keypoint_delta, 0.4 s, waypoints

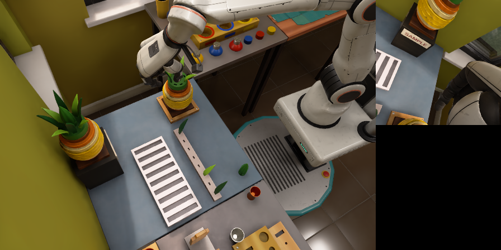R -42 716 553, 24 94 25, -95 28 -14, 22, tips 22 36 176, 22 97 178, 9 61 104, -14 57 93, -31 56 84. Base. Camera 982, 3 88 48, 100 -4 0

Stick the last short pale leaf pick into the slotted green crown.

R524540455523497453535497486t500500500i500500500m499501501r500499499l500500500 B500500500
